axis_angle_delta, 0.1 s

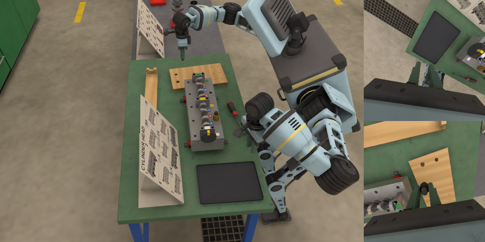R 553 -376 204, 1 -2 -100, 0 -100 2, 21. L 347 366 298, 0 0 -100, 31 -95 0, 21. Base. Camera 618 1098 1229, -2 -69 -72, -100 7 -4

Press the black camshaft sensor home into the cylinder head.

right position: -3.4 5.7 1.2; rotation: 0.73 0.69 -0.03 0.6; gripper: 0.0
left position: 0.0 0.0 -0.1
base: 0.0 0.0 0.0
